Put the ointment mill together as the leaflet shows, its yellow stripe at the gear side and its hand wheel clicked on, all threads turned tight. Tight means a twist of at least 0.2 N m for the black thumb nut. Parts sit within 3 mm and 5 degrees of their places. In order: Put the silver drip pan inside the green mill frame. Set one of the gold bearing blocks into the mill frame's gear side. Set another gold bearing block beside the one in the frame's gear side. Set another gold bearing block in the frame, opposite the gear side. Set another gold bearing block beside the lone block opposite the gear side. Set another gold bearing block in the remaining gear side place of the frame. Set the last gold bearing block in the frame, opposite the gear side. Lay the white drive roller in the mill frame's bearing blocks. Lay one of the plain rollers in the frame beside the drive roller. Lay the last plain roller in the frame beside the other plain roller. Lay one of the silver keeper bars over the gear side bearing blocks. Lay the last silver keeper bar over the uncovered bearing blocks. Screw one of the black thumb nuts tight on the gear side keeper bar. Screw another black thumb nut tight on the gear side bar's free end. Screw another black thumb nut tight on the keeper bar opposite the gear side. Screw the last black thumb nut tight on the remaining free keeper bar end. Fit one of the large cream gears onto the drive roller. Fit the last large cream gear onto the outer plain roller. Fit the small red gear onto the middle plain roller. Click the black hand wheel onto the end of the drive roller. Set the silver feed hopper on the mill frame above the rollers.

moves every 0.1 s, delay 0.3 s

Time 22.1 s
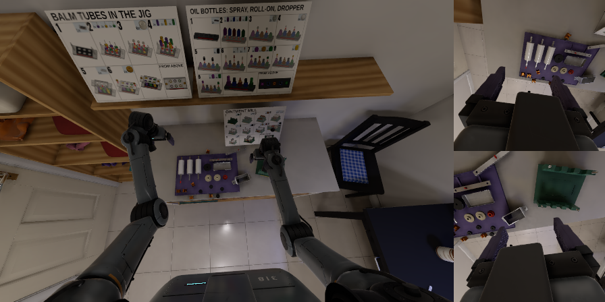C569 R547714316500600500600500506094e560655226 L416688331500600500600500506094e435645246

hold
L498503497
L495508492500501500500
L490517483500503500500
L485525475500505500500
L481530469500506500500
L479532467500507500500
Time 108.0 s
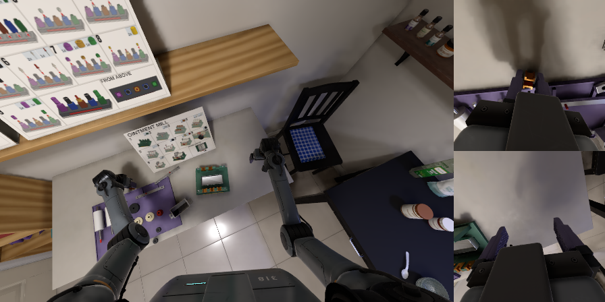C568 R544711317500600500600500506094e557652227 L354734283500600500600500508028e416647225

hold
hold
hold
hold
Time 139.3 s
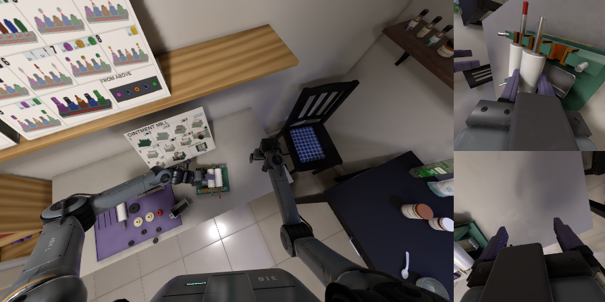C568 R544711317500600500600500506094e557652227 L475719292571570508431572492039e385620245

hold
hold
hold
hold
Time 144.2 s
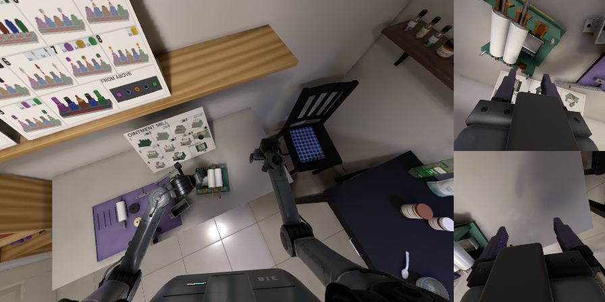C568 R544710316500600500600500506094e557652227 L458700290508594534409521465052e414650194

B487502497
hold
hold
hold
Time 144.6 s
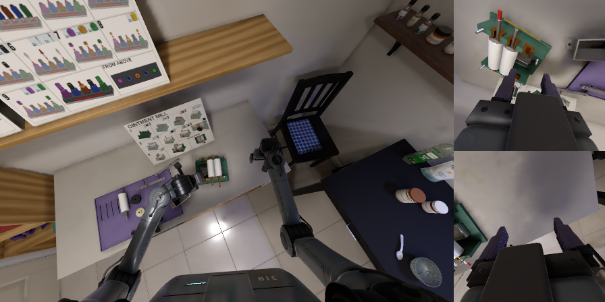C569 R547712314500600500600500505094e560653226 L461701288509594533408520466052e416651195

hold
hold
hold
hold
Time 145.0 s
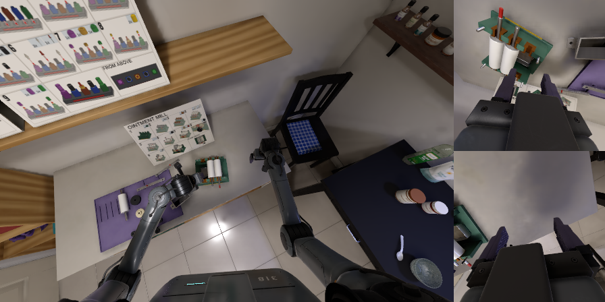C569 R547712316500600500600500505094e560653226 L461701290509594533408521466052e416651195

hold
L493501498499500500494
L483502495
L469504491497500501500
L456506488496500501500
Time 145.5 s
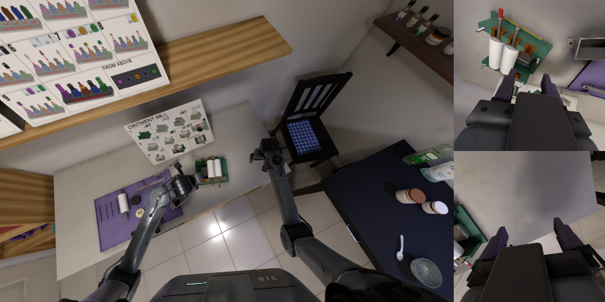C569 R547712316500600500600500505094e560653226 L461701290509594533408521466052e416651195

L449508486495499501500e520503490
L446508484495499502500e515503497
L446508484495500502500e504501504
L445508485495500502500e475495506
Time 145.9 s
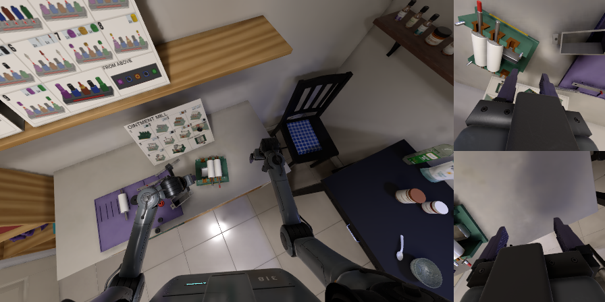C569 R547712316500600500600500505094e560653226 L448703286508595530408519465046e421652190

L444508485494499502500e444485503
L443507484494499501500e430474499
L444507484495500501500e430466497
L445508484495500501500e435460497
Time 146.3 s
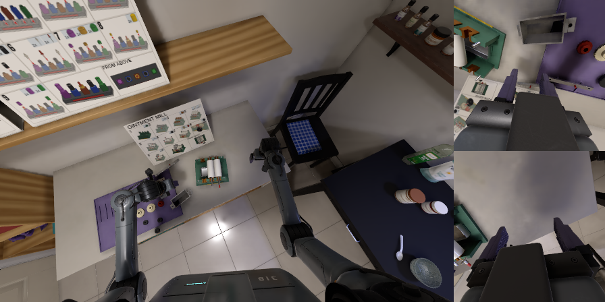C569 R547712316500600500600500505094e559653226 L425706280506597523408514464046e419651190

L446507485495499501500e441456500
L445507485495499501500e453459502
L444507484495500501500
L445507484495500501500
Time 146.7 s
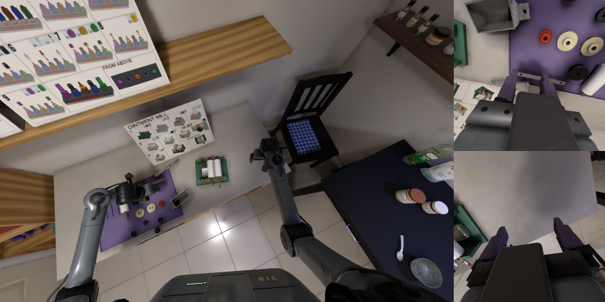C569 R547712316500600500600500505094e560653226 L400710273504599515408509462046e390637189

L446507484495500502500
L447507485495500502500
L453506487496499501500e492492508
L462507490497499501500e496496508
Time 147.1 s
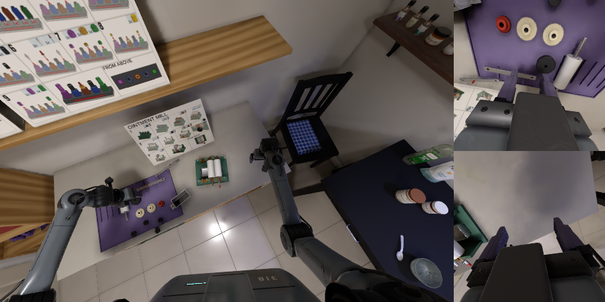C569 R547712316500600500600500505094e560653226 L375713266502600507408505461046e375624190

L477509494498500501500
L490510497
L497507499
hold
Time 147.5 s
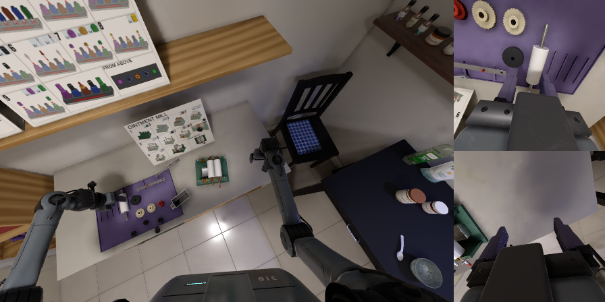C569 R547712316500600500600500505094e560653226 L355716261501600501408501460046e371619193

L500500500
hold
hold
hold
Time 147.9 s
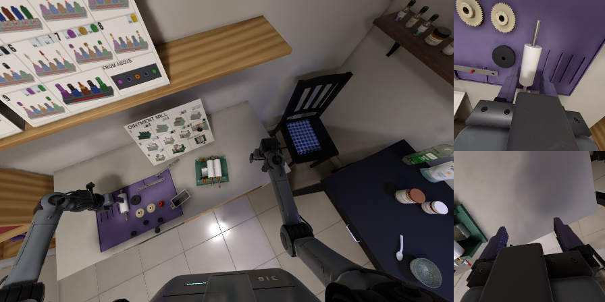C569 R547712316500600500600500505094e560653226 L352719260500600500408500460046e371620195

hold
L501500501
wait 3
L500508500
L500516499
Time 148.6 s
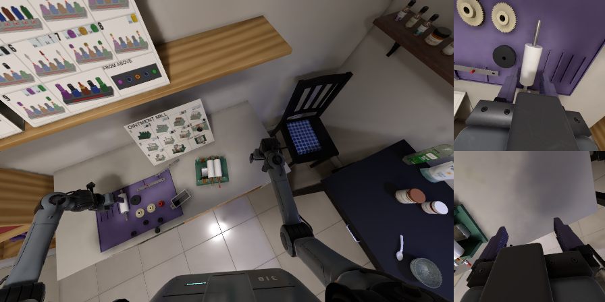C569 R547712316500600500600500505094e560653226 L352719260500600500408500460046e371620195

L501518499
L500517500
L499516500
L500515500
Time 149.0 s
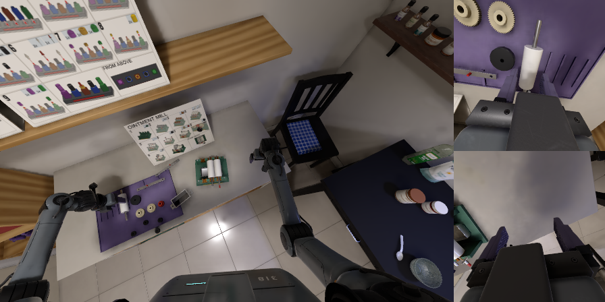C569 R547712316500600500600500505094e560653226 L352723260500600500408500460046e372621196

L500514500
L500511500
L500506500
hold
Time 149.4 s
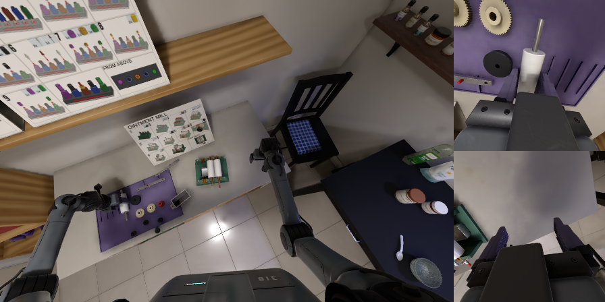C569 R547712316500600500600500505094e560653226 L352730260500600500408500460046e374624198

hold
L500500500500500500460
L500500500499500500460
L500500500500500500460
L500500501500500500460
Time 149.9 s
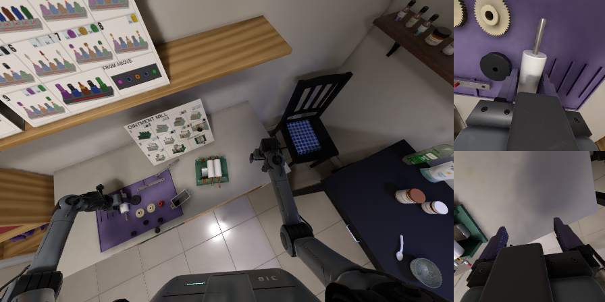C569 R547712316500600500600500505094e560653226 L352733260500600500408500460046e375625200

L500500500500500500490
L500500500500500500490
L500500500500500500490
hold
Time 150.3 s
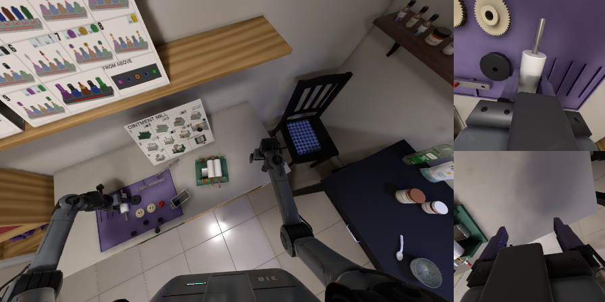C569 R547712316500600500600500505094e560653226 L352733260500600500408500460039e375626200

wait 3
L500491501
L501481501
L507471504501501499500e494492489
L518465508502502496500e496494489
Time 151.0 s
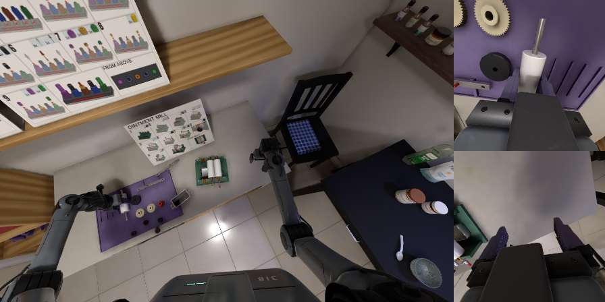C569 R547712316500600500600500505094e560653226 L352732260500600500408500460039e375625200

L535471514503503493500
L548479520503503491500
L556484524504504489500e500501507
L558485525504504489500e495495510
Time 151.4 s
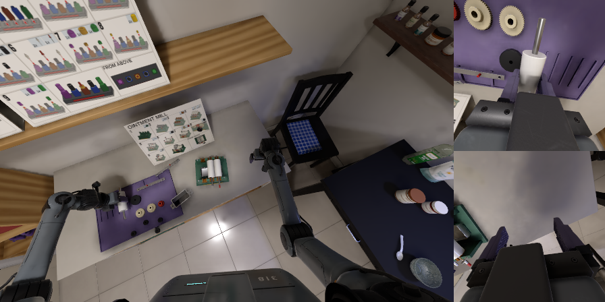C569 R547712315500600500600500505094e559653226 L358720262504600502408504462039e373622196

L558485524504504489500e493493513
L558484524504504488500e497498515
L559484524504504488500e500501516
L559484524504504488500e505507517
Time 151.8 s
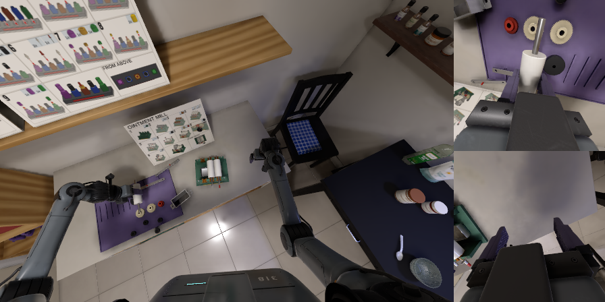C569 R547712316500600500600500505094e560653226 L383713272519598507408520468039e373622197

L558484524504505488500e506507520
L559486524503505488500e509509521
L559488524503504488500
L559490524503504488500
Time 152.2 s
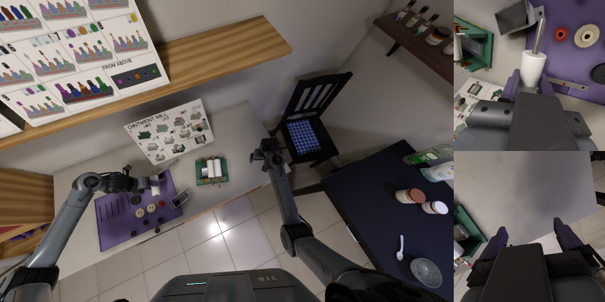C569 R547712316500600500600500505094e560653226 L408707282537593510411538475039e373623204

L559493523503504488500
L559496524503504488500
L559498523503504488500
L556499522502504488500
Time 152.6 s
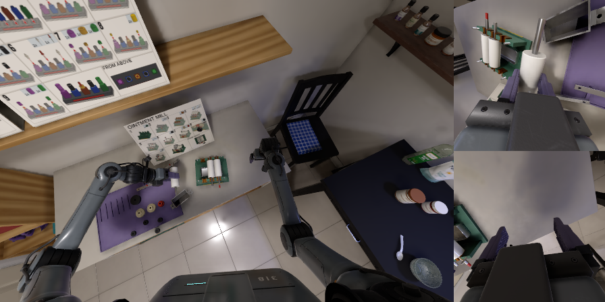C569 R547712315500600500600500505094e560653226 L435702292553584511418554483039e379629214

L546502518501504490500e529514522
L533506514501503493500e525510516
L518515507501501496500e516506509
L506521502
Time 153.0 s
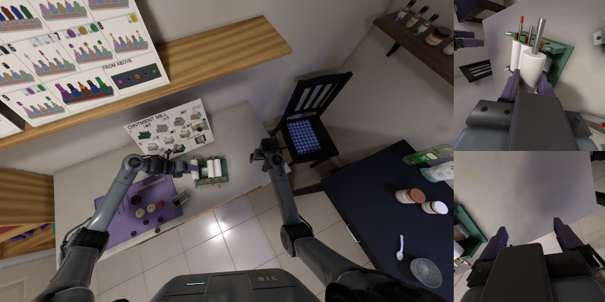C569 R547712316500600500600500505094e560653226 L460702301568573509428568490039e392637225

L500519499
L499510500
L499504501
hold
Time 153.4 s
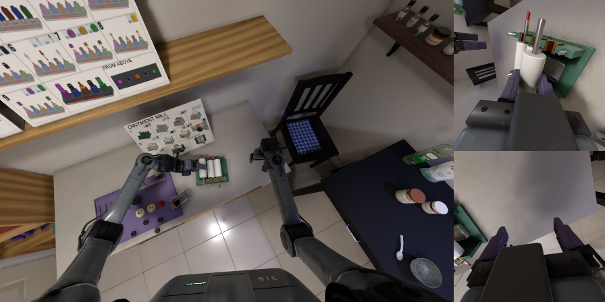C569 R547712315500600500600500505094e560653226 L467710304571570509431572491039e400640230

hold
hold
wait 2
L499498500
L499498500500500499500
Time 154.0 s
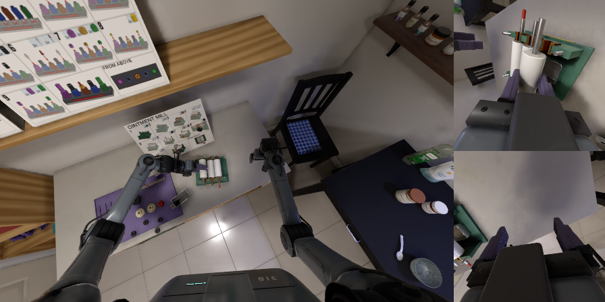C569 R547712316500600500600500505094e560653226 L467712304571570509431572491039e401640230

hold
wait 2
L499502501
L499506501
L500509501
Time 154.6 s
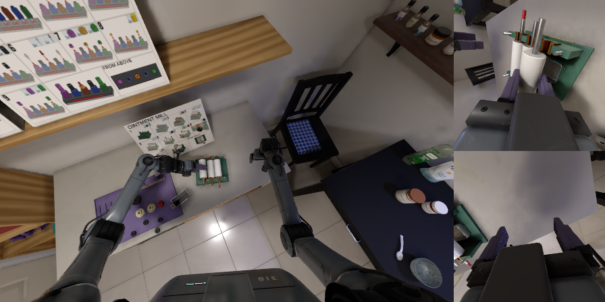C569 R547712316500600500600500505094e560653226 L467711304572569509431572491039e401640230

L500511500
L499511500
L500509500
L500504500
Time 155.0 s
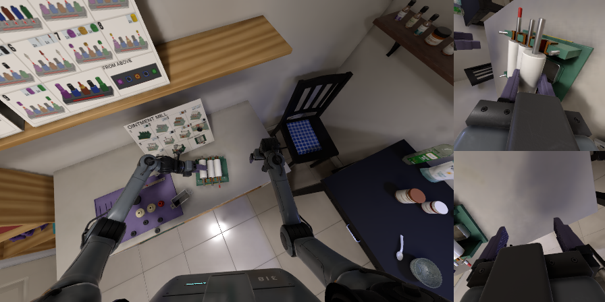C569 R547712316500600500600500505094e560653226 L467715304572569509431572491039e402640231

hold
hold
L499504501
L500508501500500500513
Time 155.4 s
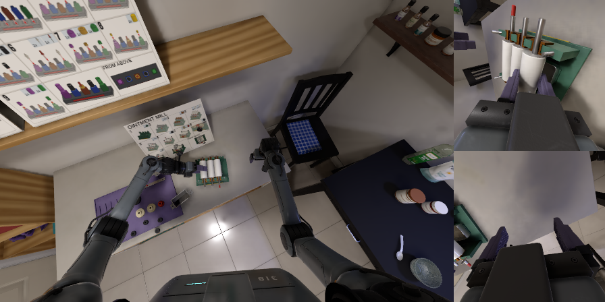C569 R547712316500600500600500505094e560653226 L467718304572569509431572491039e403641232

L500506500
hold
hold
hold
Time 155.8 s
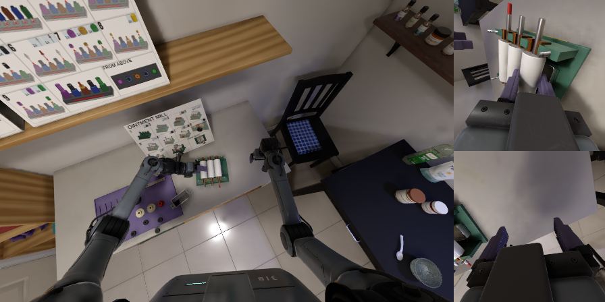C569 R547712316500600500600500505094e560653226 L467720304572569509431572491039e404641233

hold
hold
L494494498
L490487496
L490476496
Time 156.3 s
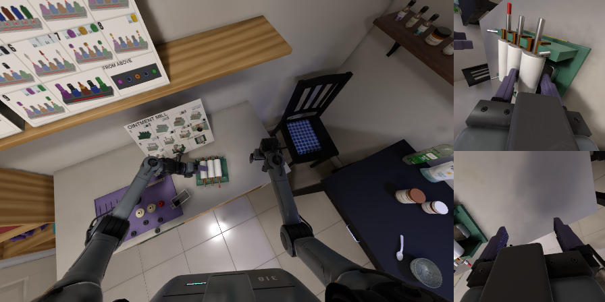C569 R547712316500600500600500505094e560653226 L467721304572569509431572491052e404641233

L493468497500499500500
L492471499500494502500
L487480500499486503469e489502471
L479490499498476505500e491505458
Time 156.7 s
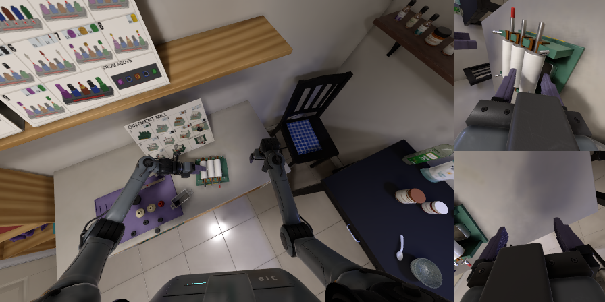C569 R547712316500600500600500505094e560653226 L464715303572569509431572491052e400640230

L471498498497467507500e493505448
L464501497495460508500e497504445
L460501497494455508500e503503448
L458501495493453507500e509504457
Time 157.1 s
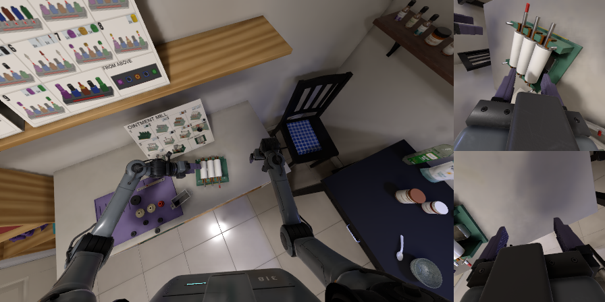C569 R547712316500600500600500505094e559653226 L457705303564573522431568476052e394640217

L458501493491453506500e515506467
L457501492490453504500e520508478
L458502492489454503500e523510487
L459504490489454501500e527512494
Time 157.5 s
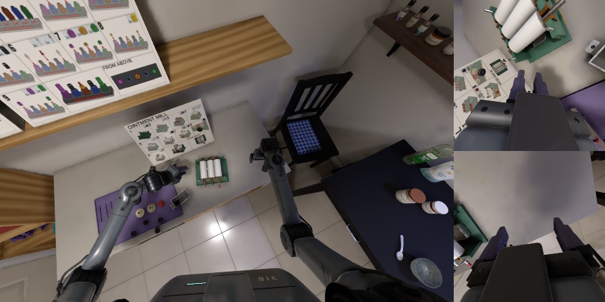C569 R547712316500600500600500505094e559653226 L440705301532582547455557431021e395642196

L461506489489453499500
L462510488489453497500
L463512489490454495500
L464513488491454493500
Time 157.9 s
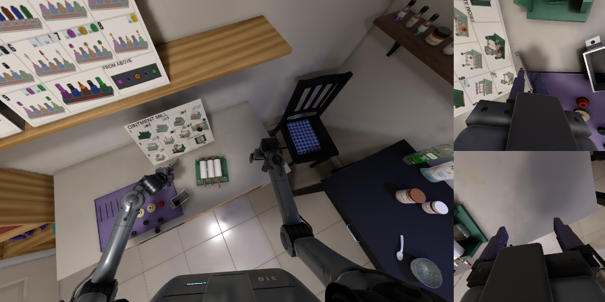C569 R547712316500600500600500505094e560653226 L422706297495591542511542410021e404646189

L465513488493454492500
L466513489494454491500
L467512490496454490500
L470512492498454489500
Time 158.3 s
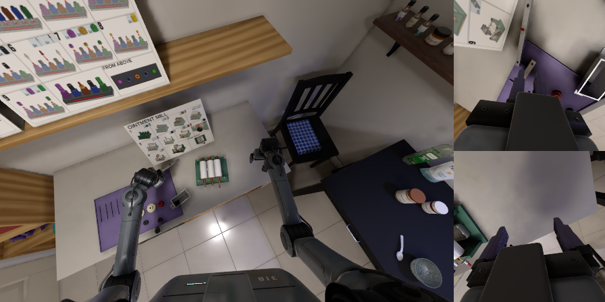C569 R547712316500600500600500505094e560653226 L405710292481596518571527435021e419652193

L472512493499457490500
L476511495501464492500
L481509496502473494500
L490510497501484496500
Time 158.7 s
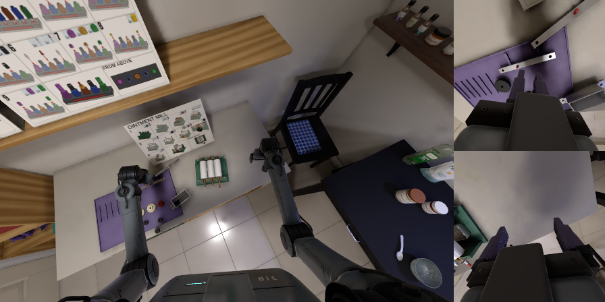C569 R547712316500600500600500505094e560653226 L390716287490599501599510497021e430654203

L496511500500493499500
L499508501500498500500
hold
L500500500
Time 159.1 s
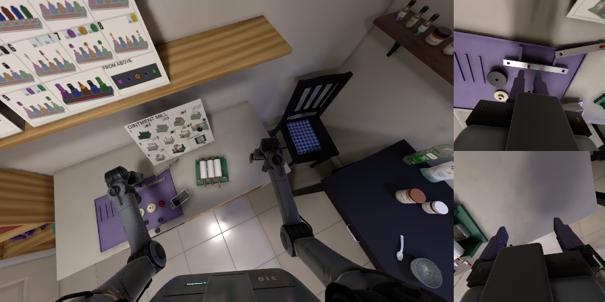C569 R547712316500600500600500505094e560653226 L381720285500600500592500538021e433654211

hold
L500501500
L500506500
L500511500
L500514500
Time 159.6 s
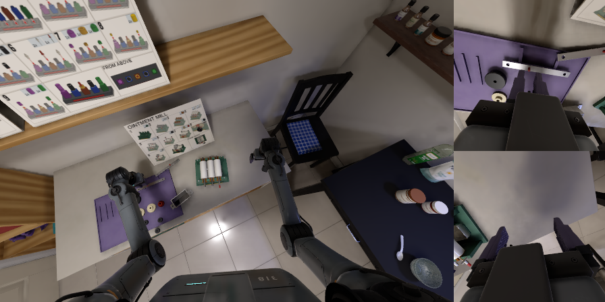C569 R547712316500600500600500505094e560653226 L381722285500600500592500540021e432654211

L500515501
L500513500
L500510500
L500506500
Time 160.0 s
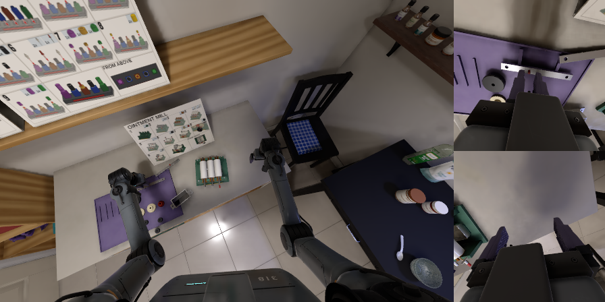C569 R547712316500600500600500505094e560653226 L381726285500600500592500540021e432654212

hold
hold
L500500499500500500479
hold
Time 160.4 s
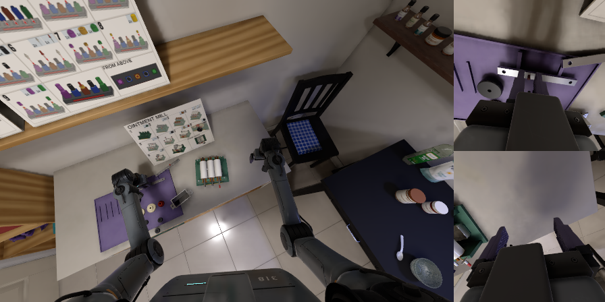C569 R547712316500600500600500505094e560653226 L381731285500600500592500540021e431654213

L500500500
hold
hold
hold
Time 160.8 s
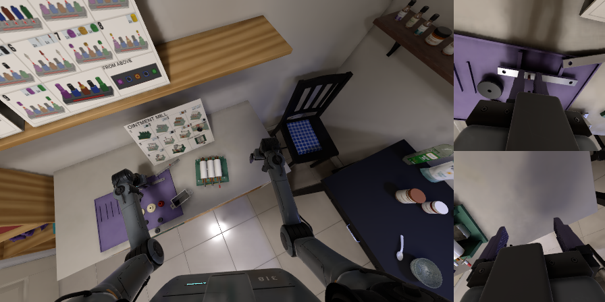C569 R547712316500600500600500505094e560653226 L381731285500600500592500540021e431654212

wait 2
L500493500
L500485500
L502476500
L508470501500501500500
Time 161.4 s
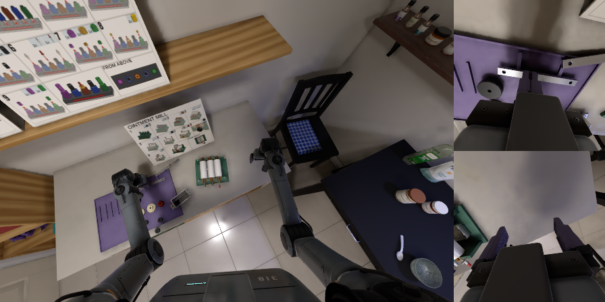C569 R547712316500600500600500505094e560653226 L381731285500600500592500540005e431654212

L523471502500502500500
L538476503500503500500
L550479503500504500500
L555478503500505500500
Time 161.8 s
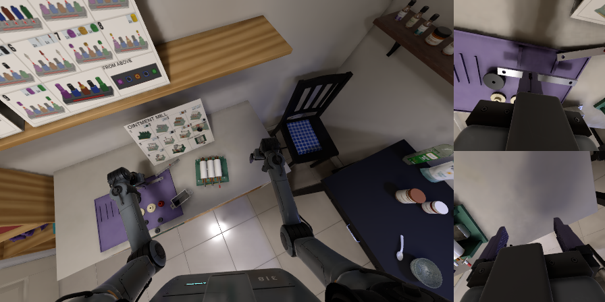C569 R547712316500600500600500505094e560653226 L382721285500600500592500540005e433654211

L557478504500506499500
L558480504500506499500
L559484504500505499500
L559488504500505499500
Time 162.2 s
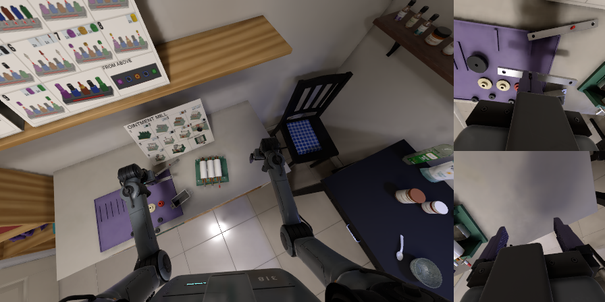C569 R547712316500600500600500505094e560653226 L403711286499600500594501534005e439655202

L560493505500505500500
L561497504500506500500
L562499504500506499500
L561499505500505499500
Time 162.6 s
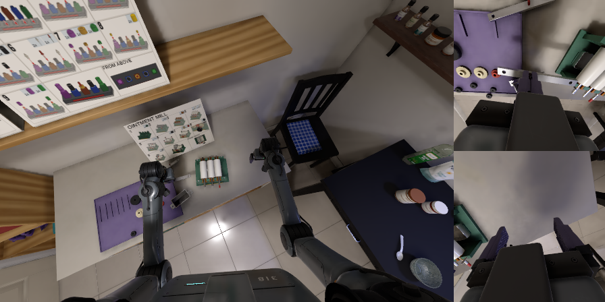C569 R547712316500600500600500505094e560653226 L428704287500600500597500526005e440654197

L558499505500505500500
L552499504500505500500
L536504503500503499500
L520508502500502499500
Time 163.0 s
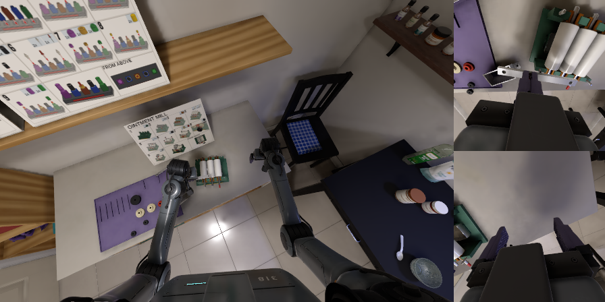C569 R547712316500600500600500505094e560653226 L456703288500600500598500518005e438655200

L507509501
L502507501
L499504501
hold
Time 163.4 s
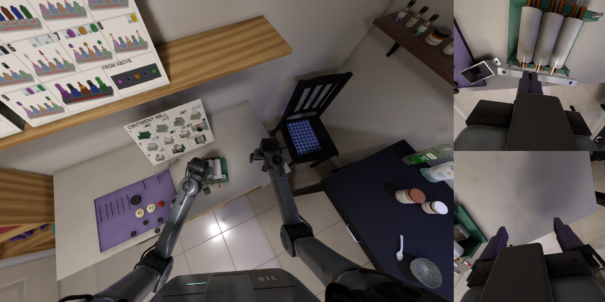C569 R547712316500600500600500505094e560653226 L472704289500600500599500513005e440655205

hold
L500500500
hold
hold
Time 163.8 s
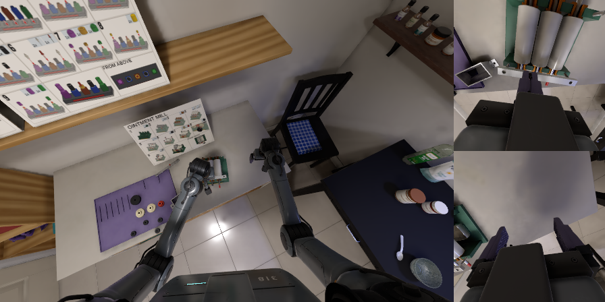C569 R547712316500600500600500505094e560653226 L473706290500600500599500512005e440655205

L500503500
L501506500
L501507500
L500506501
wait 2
